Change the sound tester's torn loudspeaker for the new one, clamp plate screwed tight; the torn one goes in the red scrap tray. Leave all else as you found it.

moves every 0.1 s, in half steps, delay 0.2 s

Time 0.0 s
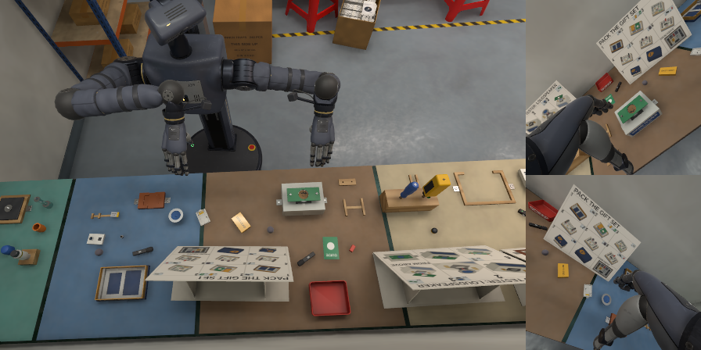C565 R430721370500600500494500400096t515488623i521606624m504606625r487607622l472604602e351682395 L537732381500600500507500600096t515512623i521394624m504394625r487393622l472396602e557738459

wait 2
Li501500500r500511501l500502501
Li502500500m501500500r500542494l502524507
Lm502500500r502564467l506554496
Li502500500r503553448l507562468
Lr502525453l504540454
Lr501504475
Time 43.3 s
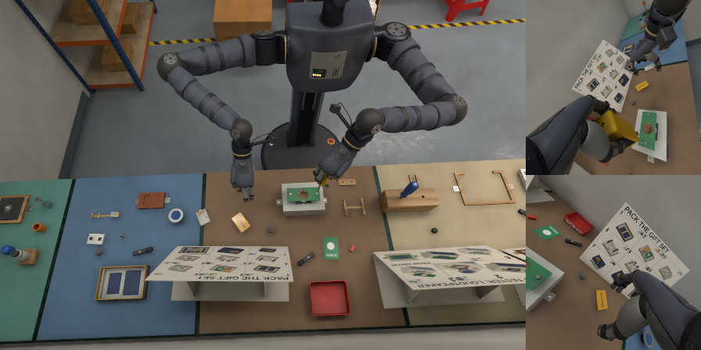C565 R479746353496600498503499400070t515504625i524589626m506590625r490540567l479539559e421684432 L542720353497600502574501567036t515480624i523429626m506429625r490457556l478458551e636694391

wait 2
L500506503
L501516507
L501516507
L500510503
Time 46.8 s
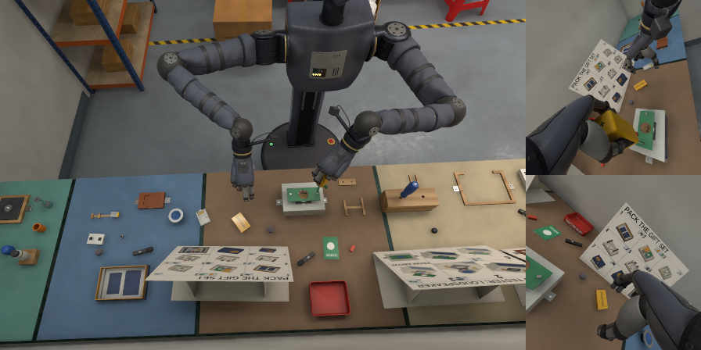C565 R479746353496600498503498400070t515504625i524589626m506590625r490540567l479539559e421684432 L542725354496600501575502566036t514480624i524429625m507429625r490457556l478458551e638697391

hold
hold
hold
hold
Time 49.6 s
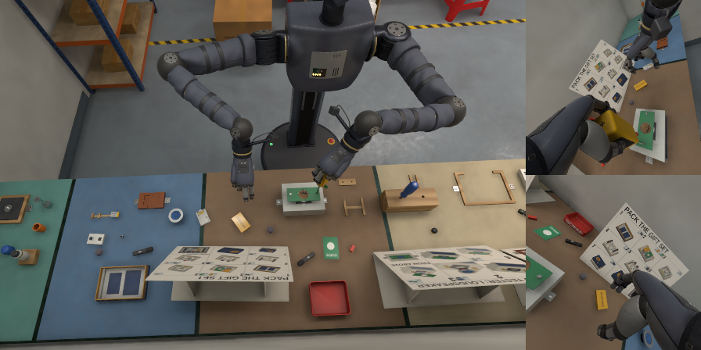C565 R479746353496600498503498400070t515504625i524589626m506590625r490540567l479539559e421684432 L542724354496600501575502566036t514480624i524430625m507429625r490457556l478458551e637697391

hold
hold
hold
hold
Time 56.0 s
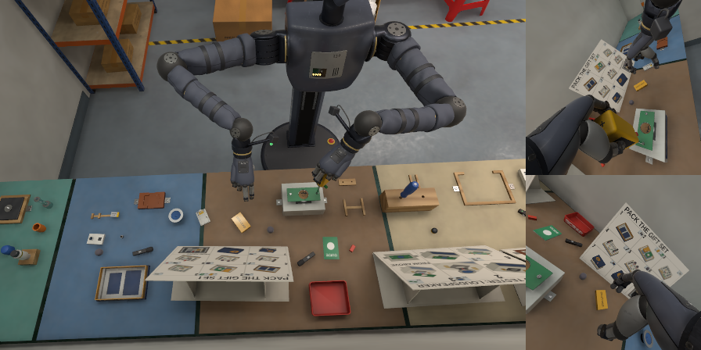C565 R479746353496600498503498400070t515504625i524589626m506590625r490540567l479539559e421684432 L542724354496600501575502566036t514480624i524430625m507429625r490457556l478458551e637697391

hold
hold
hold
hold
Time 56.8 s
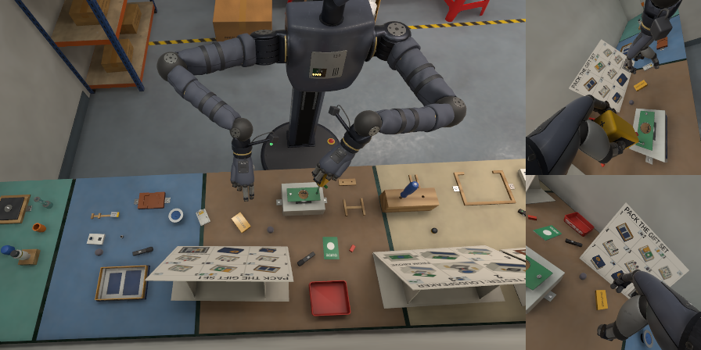C565 R479746353496600498503498400070t515504625i524589626m506590625r490540567l479539559e421684432 L542724354496600501575502566036t514480624i524430625m507429625r490457556l478458551e637697391

hold
hold
hold
hold
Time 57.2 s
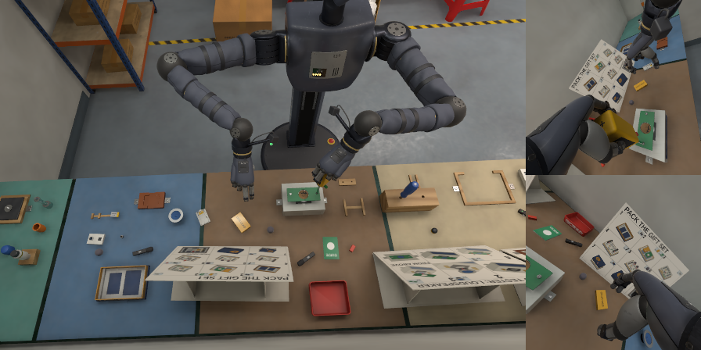C565 R479746353496600498503498400070t515504625i524589626m506590625r490540567l479539559e421684432 L542724354496600501575502566036t514480624i524430625m507429625r490457556l478458551e637697391

hold
hold
hold
hold
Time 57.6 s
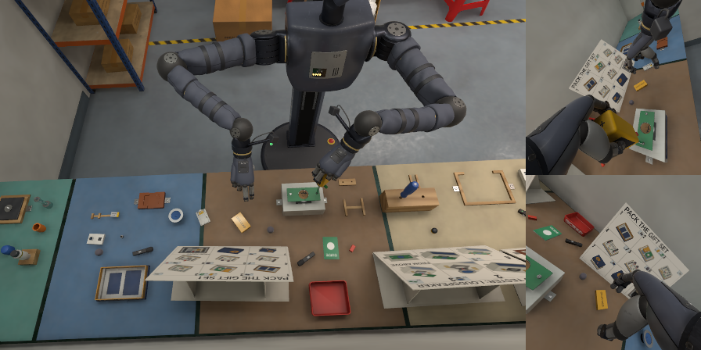C565 R479746353496600498503498400070t515504625i524589626m506590625r490540567l479539559e421684432 L542724354496600501575502566036t514480624i524430625m507429625r490457556l478458551e637697391

hold
hold
hold
hold
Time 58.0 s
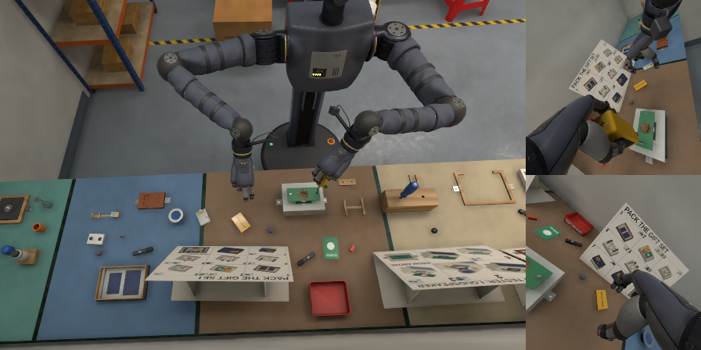C565 R479746353496600498503498400070t515504625i524589626m506590625r490540567l479539559e421684432 L542724354496600501575502566036t514480624i524430625m507429625r490457556l478458551e637697391

hold
hold
hold
hold
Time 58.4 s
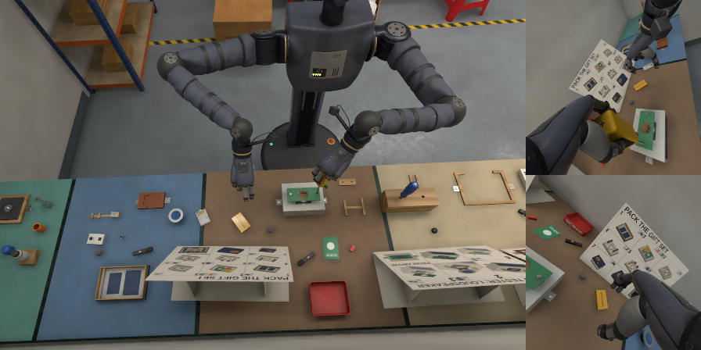C565 R479746353496600498503498400070t515504625i524589626m506590625r490540567l479539559e421684432 L542724354496600501575502566036t514480624i524430625m507429625r490457556l478458551e637697391

hold
hold
hold
hold
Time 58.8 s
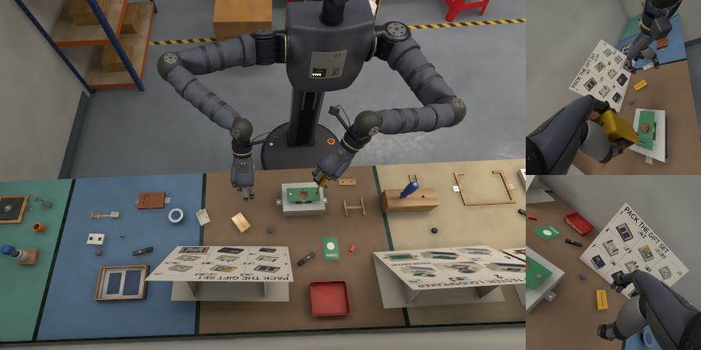C565 R479746353496600498503498400070t515504625i524589626m506590625r490540567l479539559e421684432 L542724354496600501575502566036t514480624i524430625m507429625r490457556l478458551e637697391

hold
hold
hold
hold
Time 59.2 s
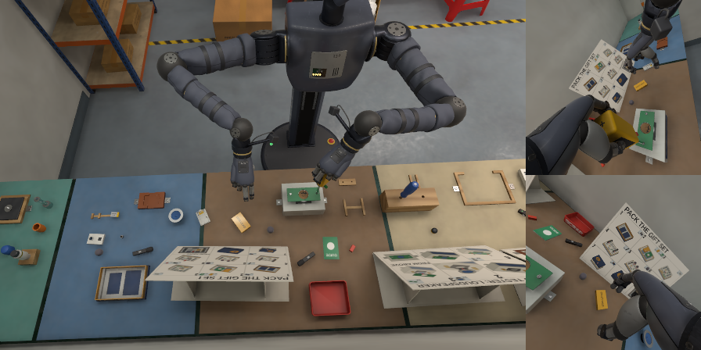C565 R479746353496600498503498400070t515504625i524589626m506590625r490540567l479539559e421684432 L542724354496600501575502566036t514480624i524430625m507429625r490457556l478458551e637697391

hold
hold
hold
hold
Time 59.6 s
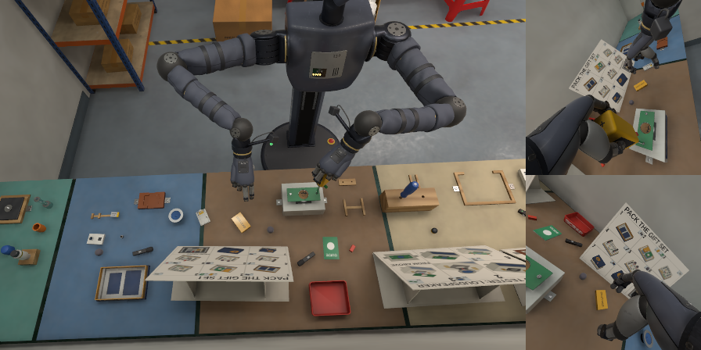C565 R479746353496600498503498400070t515504625i524589626m506590625r490540567l479539559e421684432 L542724354496600501575502566036t514480624i524430625m507429625r490457556l478458551e637697391

hold
hold
hold
hold
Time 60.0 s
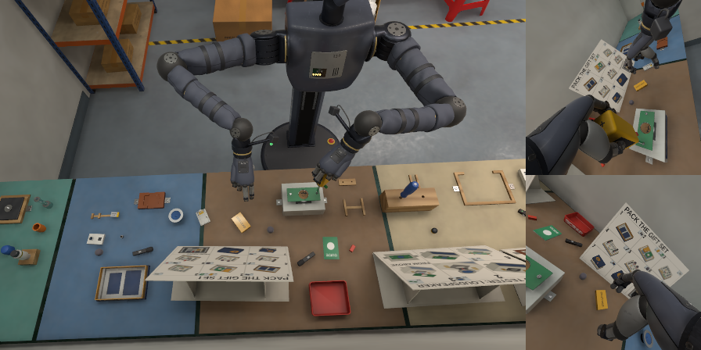C565 R479746353496600498503498400070t515504625i524589626m506590625r490540567l479539559e421684432 L542724354496600501575502566036t514480624i524430625m507429625r490457556l478458551e637697391

hold
hold
R520504498 L501500499
R544508498 L504476502503498497500
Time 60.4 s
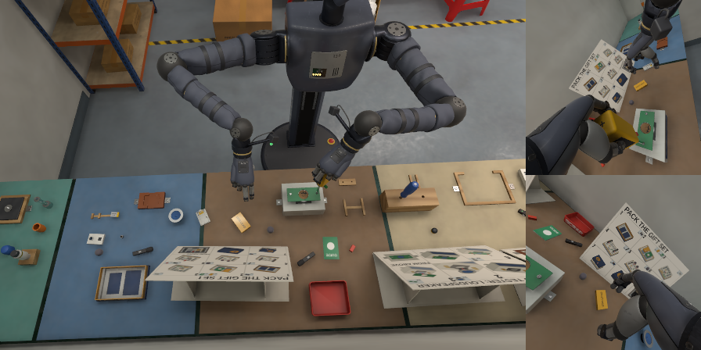C565 R479746353496600498503498400070t515504625i524589626m506590625r490540567l479539559e421684432 L542724354496600501575502566036t514480624i524430625m507429625r490457556l478458551e637697391

R569510499 L516450523501494501500
R586508502e540476434 L532430549499492501500
R596506507e551476426 L544428571500490500500
R599508507e563478423 L548434581500488500500
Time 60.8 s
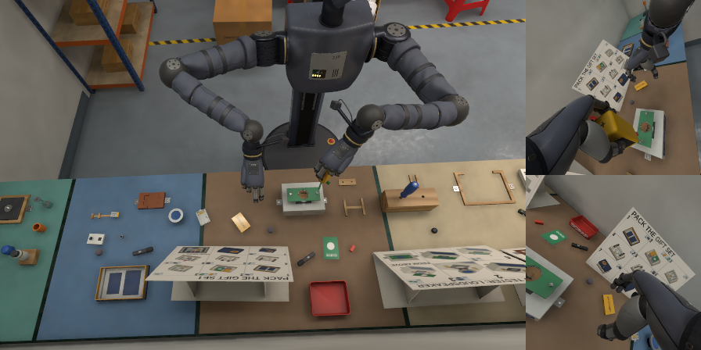C565 R490748352496600499503499400070t515504625i524589626m506590625r490540567l479539559e424683425 L544718357497600502573501568036t514480624i524430625m507429625r490457556l478458551e638694391

R598512503 L548442581500486500500
R593512501 L548442578501486499500
R581514502 L546442580501488499500e538454530
R565518503 L546440583501488499500e534452531
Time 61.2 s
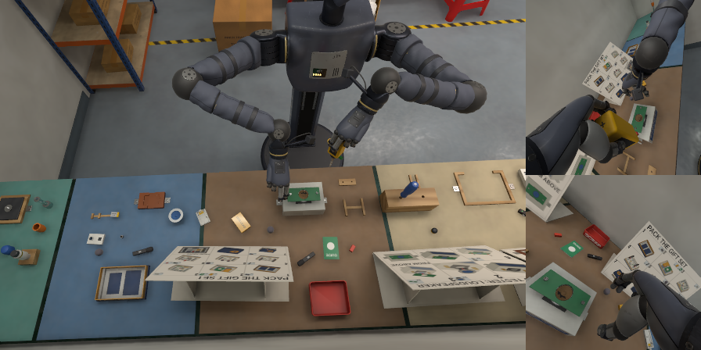C565 R511750354496600499503499400070t515504625i524589626m506590625r490540567l479539559e437678409 L554704374496600501567502575036t514480624i524430625m507429625r490457556l478458551e647686396

R541526503 L546440583501486499500e530452532
R521534502 L546440580503486500500e530454535
R506536500 L545440578503488500500e528452539
R501532499 L546440580501488499500
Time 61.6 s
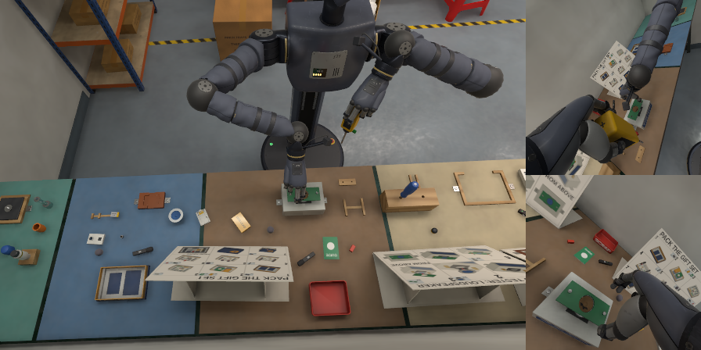C565 R523755354496600499503499400070t515504625i524589626m506590625r490540567l479539559e449679398 L565692392496600501559502581036t514480624i524430625m507429625r490457556l478458551e655676403

R500518500 L545442578501488499500
R500506503 L541446574501488499500
L534456558501490499500
L522468539
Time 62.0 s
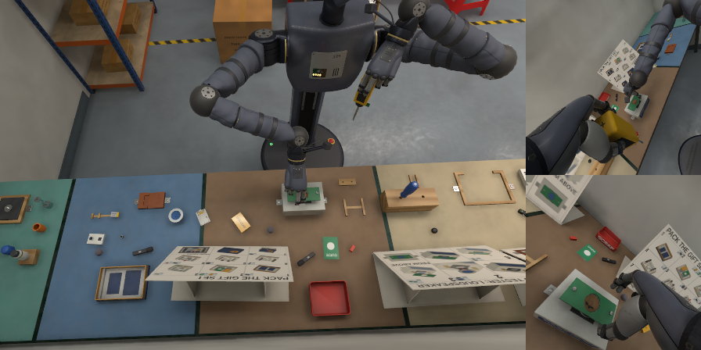C565 R524760354496600499503499400070t515504625i524589626m506590625r490540567l479539559e451683397 L574680408496600501551501586036t514480624i524430625m507429625r490457556l478458551e661666412

L510482520501498501500
hold
hold
L500498500501500499500
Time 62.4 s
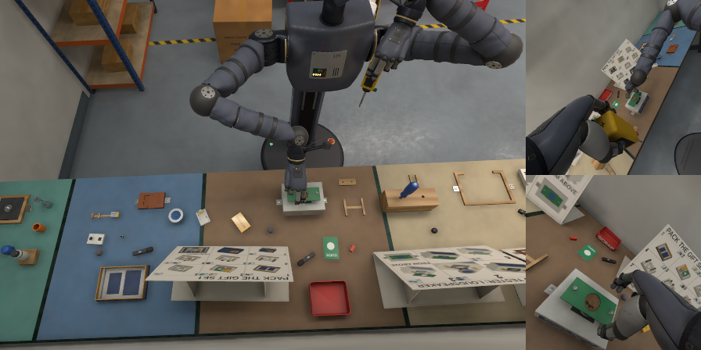C565 R524760354496600498503499400070t515504625i524589626m506590625r490540567l479539559e451683397 L578675416495600501547501588036t514480624i524430625m507429625r490457556l478458551e663661417

hold
hold
hold
hold
hold
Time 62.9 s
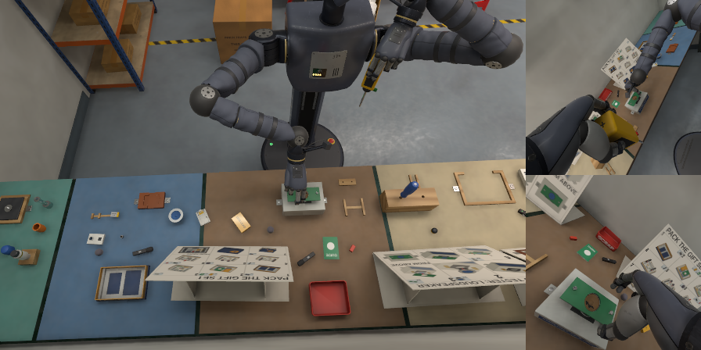C565 R524760354496600498503499400070t515504625i524589626m506590625r490540567l479539559e451683397 L579675415496600501547501588036t514480624i524430625m507429625r490457556l478458551e663661417

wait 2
R499514499
R499528499
R499534499
R499528499499500499500e504512496
R500524500
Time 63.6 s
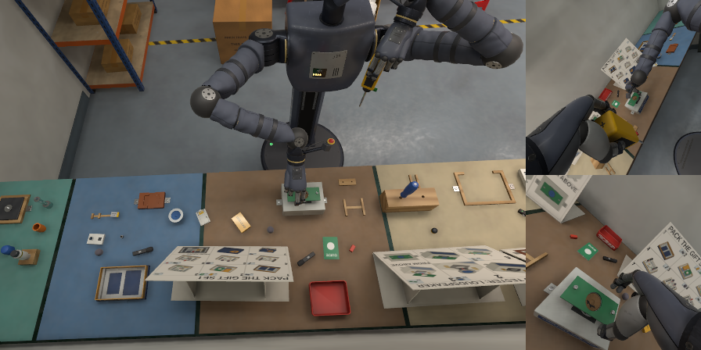C565 R524763354496600499503499400070t515504625i524589626m506590625r490540567l479539559e451685396 L579675415496600501547501588036t514480624i524430625m507429625r490457556l478458551e663661417

R500518500
R500512500
hold
hold
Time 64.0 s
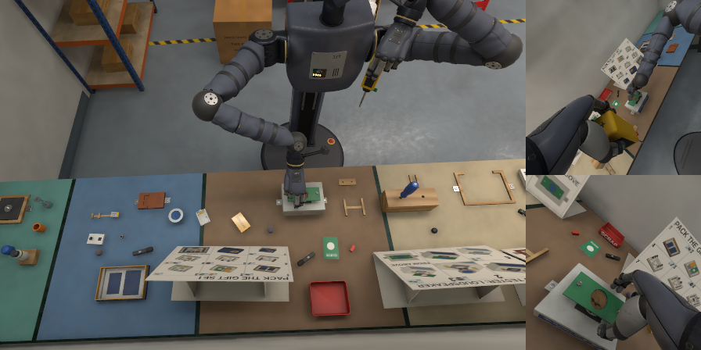C565 R524768354497600498503498400070t515504625i524589626m506590625r490540567l479539559e452687395 L579675415496600501547501588036t514480624i524430625m507429625r490457556l478458551e663662417

Rt500502500i500497500m500496500
Rt500510500i500489500m500488500
Ri500489500m500488500
Rt500510500i500489500m500488500
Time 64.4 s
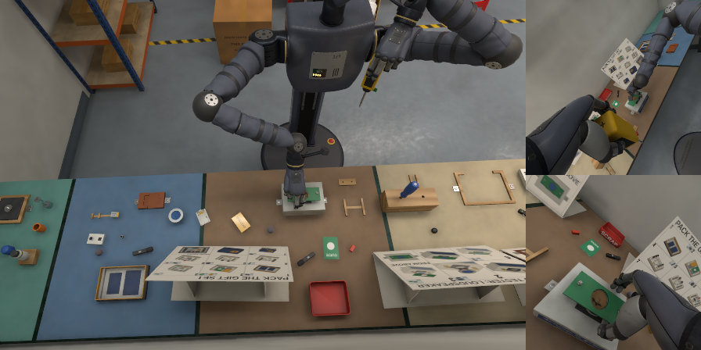C565 R524769354497600498503498400068t515505625i523588626m506588625r490540567l479539559e452688395 L578675415496600501547501588036t514480624i524430625m507429625r490457556l478458551e663662417

Rt500508500i500495500m500495500
Rt500499500i500499500m500499500
Rt500507499i500498499m500497499r500500498
Rt501514498i499494499m500494498r500500497l501500497
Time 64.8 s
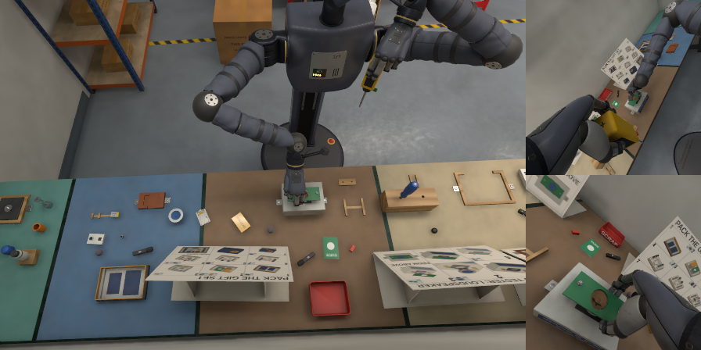C565 R524769354497600498503498400051t515512625i524578626m506578626r490540567l479539559e452688395 L578675415496600501547501588036t514480624i524430625m507429625r490457556l478458551e663662417

Rt501519497i499492499m500492498
Ri499492499m500492498r500500497
Rt501520497i500489499m500489498r500500497l501500497
R499494501499500496500
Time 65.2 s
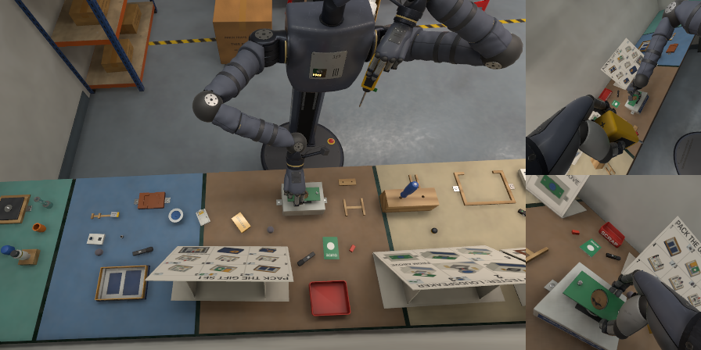C565 R524769354497600498503498400049t516514624i523578625m506578625r490540564l479539557e452688395 L578675415496600501547501588036t514480624i524430625m507429625r490457556l478458551e663662417

R499490501499500490500r500500497
R497488500500500489500i499489498r500500497l500500498
R497490500500500489500
Rm499489497r499501497l500501498
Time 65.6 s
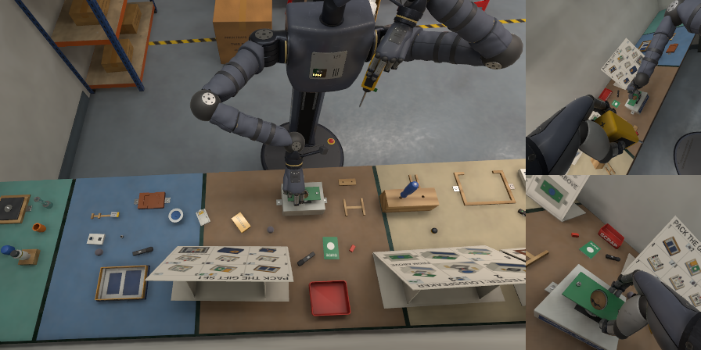C565 R524768354501600498503498400049t516514625i524577626m507577626r491540560l480539554e450688396 L579675415496600501547501588036t514480624i524430625m507429625r490457556l478458551e663662417

R501498501
L500498500
Rr500501499l500501499
hold
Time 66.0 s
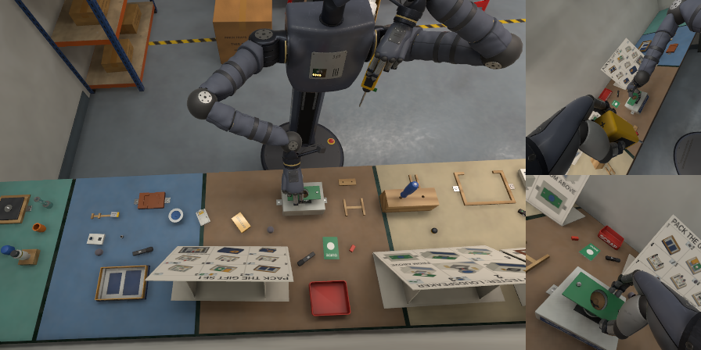C565 R524767354505600498503498400049t516513625i524577625m506577625r490541558l479540552e447688398 L578675415496600501547501588036t514480624i524430625m507429625r490457556l478458551e663662417

hold
Rr500501499l500501499
R500496500
R500484500
R503472500501500501500
R517464498501500504500
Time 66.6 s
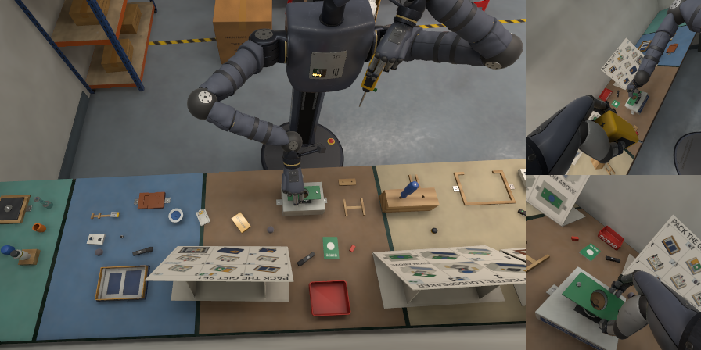C565 R524766353505600498503498400049t516513625i524577625m506577625r490542556l478542551e447688398 L578675415496600502547501588036t514480624i524430625m507429625r490457556l478458551e663662417

R540466493500500506500e541472476
R570480487e570480460
R597492481e591494451
R608500479501498501500e598504453
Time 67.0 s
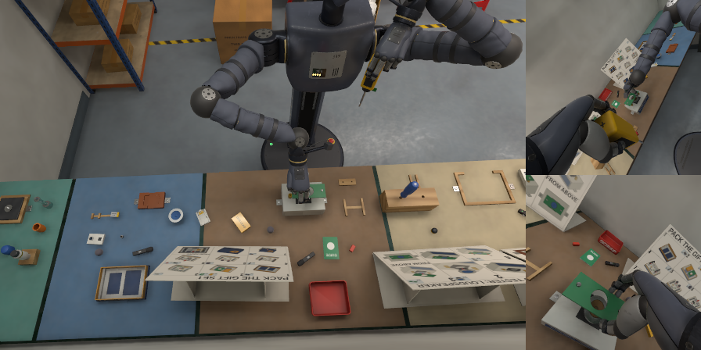C565 R529759353502600498503498400049t516513625i524577625m506577625r490542556l478542551e451684396 L578675415496600501548501588036t514480624i524430625m507429625r490457556l478458551e663661417

R610500478e602506460
R608500479e606510468
R608498482e603512476
R604502480e601518483
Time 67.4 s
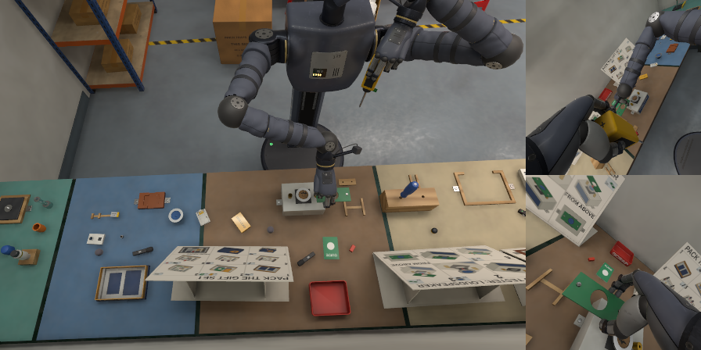C565 R552760348501600499504499400049t516513625i524577625m506577625r490542556l478542551e472684386 L578675415496600502547501588036t514480624i524430625m507429625r490457556l478458551e663661417

R596512483e594522490
R567532487497498500500e571528494
R534554493e538538497
R509564498499500499500e520542498
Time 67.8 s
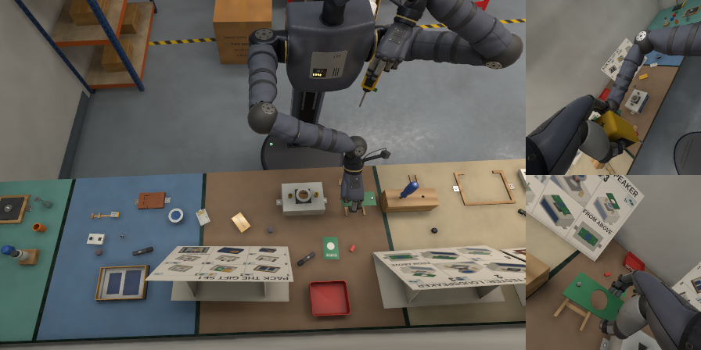C565 R574761344501600499504499400049t516513625i524577625m506577625r490542556l478542551e494687383 L579675415496600501547501588036t514480624i524430625m507429625r490457556l478458551e663661417

R500564500e511540498
R499556501e508534500
R500546500e508528500
R500526500
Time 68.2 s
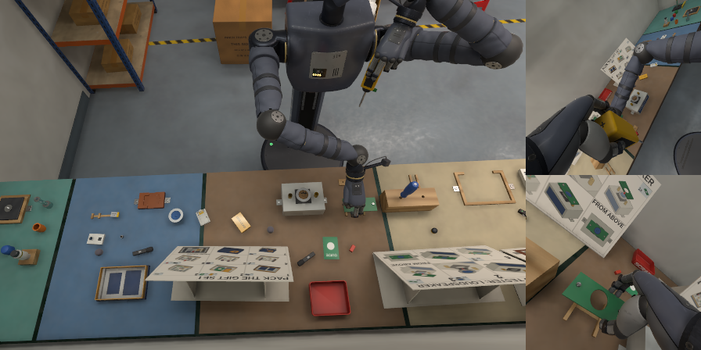C565 R577775343501600499504499400049t516513625i524577625m506577625r490542556l478542551e500695382 L578675415496600502547501588036t514480624i524430625m507429625r490457556l478458551e663661417

hold
hold
R499498501
hold
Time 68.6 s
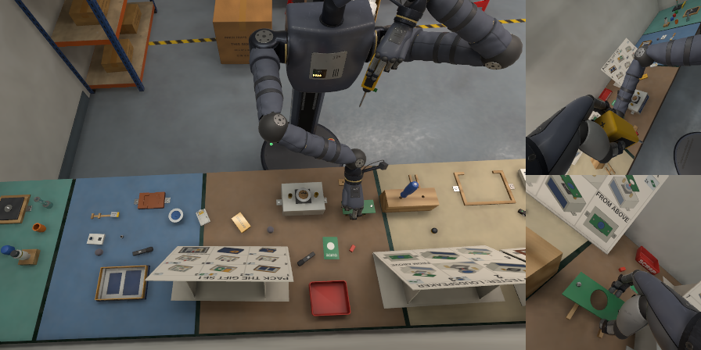C565 R577780343501600499504498400049t516513625i524577625m506577625r490542556l478542551e502699382 L578675415496600501547501588036t514480624i524430625m507429625r490457556l478458551e663662417

hold
R500508500503502503500
R501516501504504507500
R503518503504504507500
R501518501e510524502
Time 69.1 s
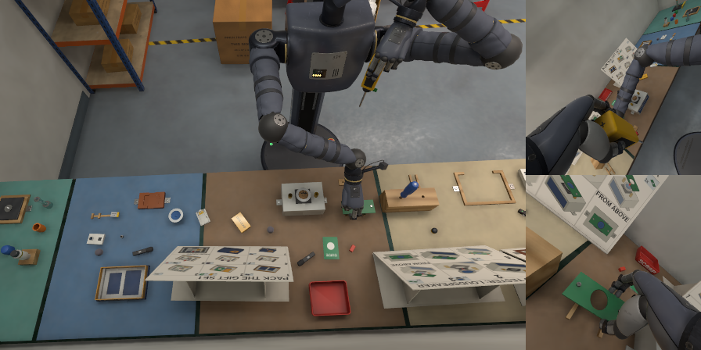C565 R577780343500600499504499400049t516513625i524577625m506577625r490542556l478542551e502700382 L578675415496600501547501588036t514480624i524430625m507429625r490457556l478458551e663662417

R499518501501502501500e497528503
R499516501t500515498i499492499m500492498r500501500e497526503
Rt500505500i500497500m500497500r500501500
R500502500t500499500i500501500m500501500r500499500
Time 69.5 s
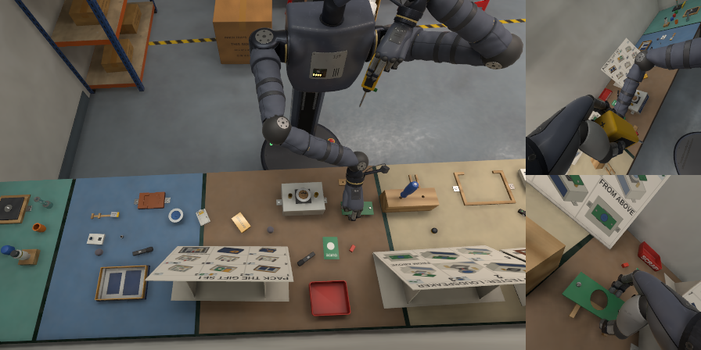C565 R577784344497600501502502400049t516513625i524577625m506577625r490542556l478542551e504704383 L579675415496600501547501588036t514480624i524430625m507429625r490457556l478458551e663661417

Rt500498500i500502500m500502500r500499500
Rt500497500i500504500m500504500
Rt500497500i500504500m500504500
Rt500491500i500511500m500511500r500500503l501498502
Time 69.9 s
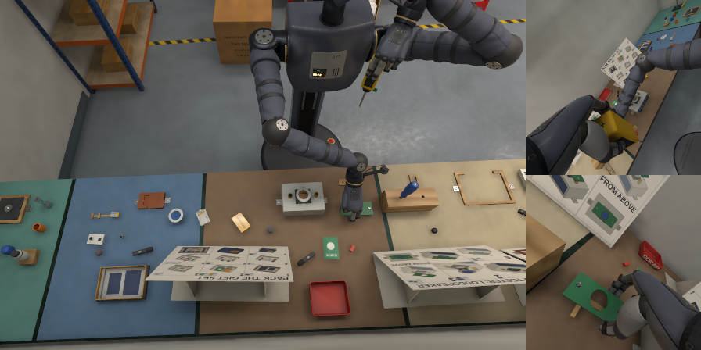C565 R577786344497600501501501400053t515511625i524578626m506578626r490542556l478542551e504706383 L578675415496600502547501588036t514480624i524430625m507429625r490457556l478458551e663661417

Rt500493500r500499504l501498505
Rt500496500r500499507
Rr500499506l500499503
Rl500499504
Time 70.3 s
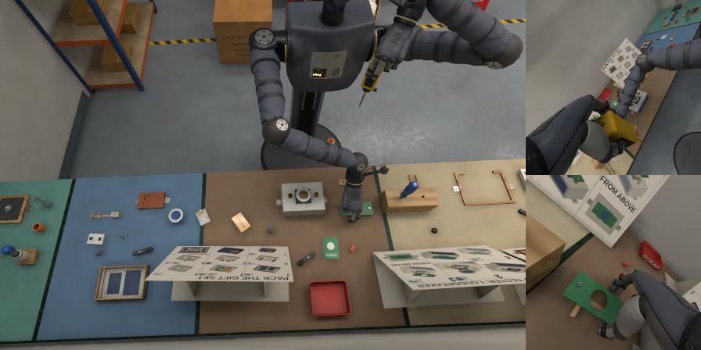C565 R577786344497600501501501400069t515504625i524588626m506588626r490541558l479540552e504706383 L578675415496600501547501588036t514480624i524430625m507429625r490457556l478458551e663661417

hold
Rr500500502l500500503
hold
Rl500500501
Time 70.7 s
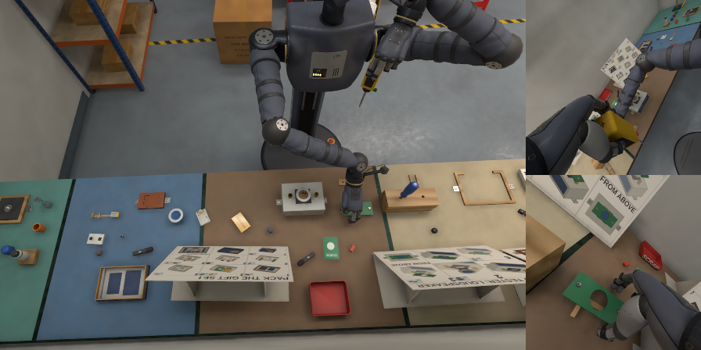C565 R577786344497600501501501400072t515503625i524590625m506590625r490540564l479539558e504706383 L578675415496600501547501588036t514480624i524430625m507429625r490457556l478458551e663661417

R499496501
R499478501
R497456500t500499500i500501500m500502500
R491436502
R477424505i500501500
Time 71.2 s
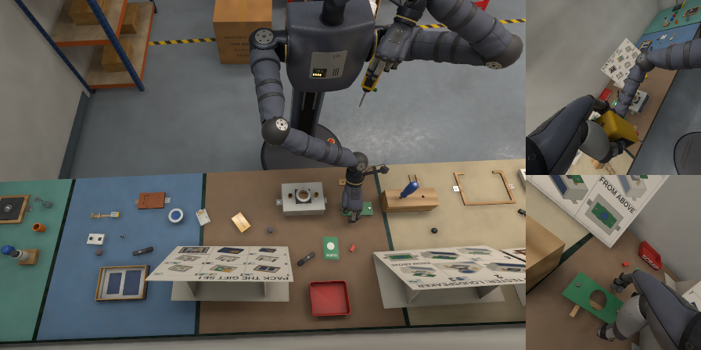C565 R577784344497600501501501400072t515503625i524590625m506590625r490540566l478539559e504705383 L578675415496600501547501588036t514480624i524430625m507429625r490457556l478458551e663661417

R451430512500498500500e442448496 Le499500499
R427446518e418452502
R413458520499500499500e412462508
R410464520e405468514
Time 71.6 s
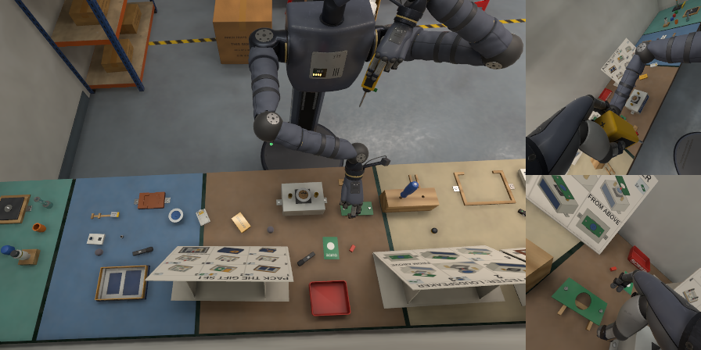C565 R571769345497600501502501400074t515502625i524591626m506592625r490540566l478539559e496696382 L579675415496600502547501588036t514480624i524430625m507429625r490457556l478458551e663661417

R410466520501498499500e403472521
R410464520501498499500e404472529
R410464520e407474534
R413470520500500500500e411480539
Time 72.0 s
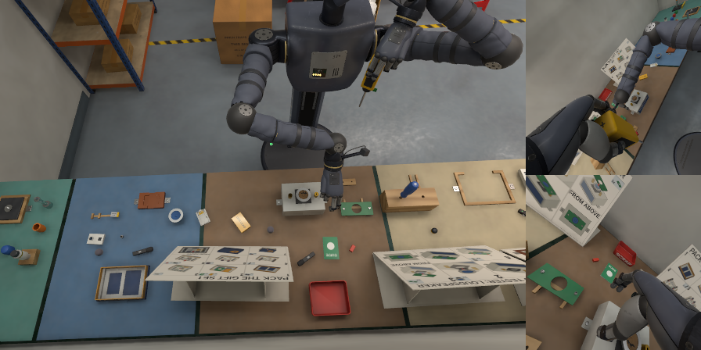C565 R552761349498600500503500400074t515502625i524591626m506592625r490540566l478539559e475688385 L578675415496600502548501588036t514480624i524430625m507429625r490457556l478458551e663661417

R424498518e426496535
R443528515501498499500e451514526
R470540506
R490536501500500500500
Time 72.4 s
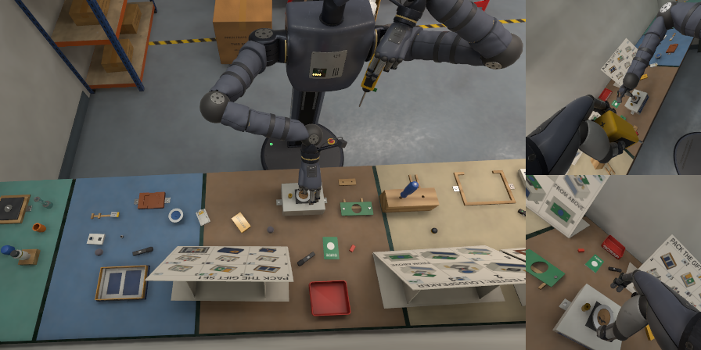C565 R534756353499600500503500400074t515502625i524591626m506592625r490540566l478539559e457685393 L578675415496600501547501588036t514480624i524430625m507429625r490457556l478458551e663662417

R500522500
hold
hold
hold
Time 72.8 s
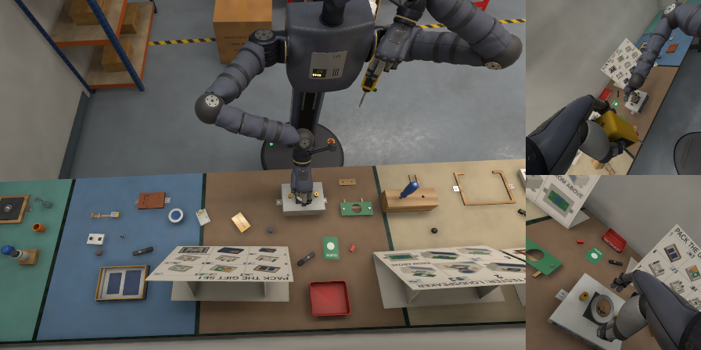C565 R530763354500600500503500400074t515502625i524591626m506592625r490540566l478539559e454689394 L578675415496600502547501588036t514480624i524430625m507429625r490457556l478458551e663662417

hold
hold
R499516501
R499530501
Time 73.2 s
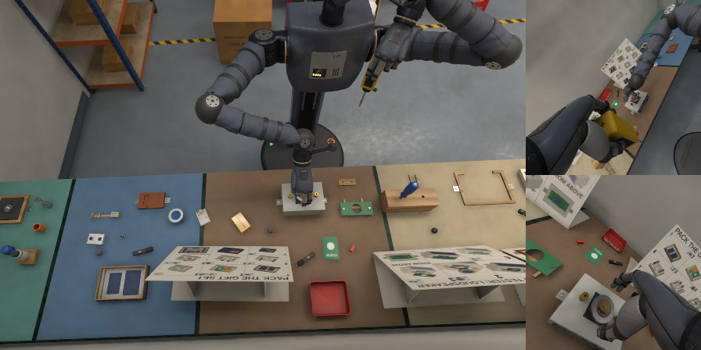C565 R530763354500600500503500400074t515502625i524591626m506592625r490540566l478539559e454689394 L578675415496600501547501588036t514480624i524430625m507429625r490457556l478458551e663662417

R499536501
R500530500
R500518500
hold
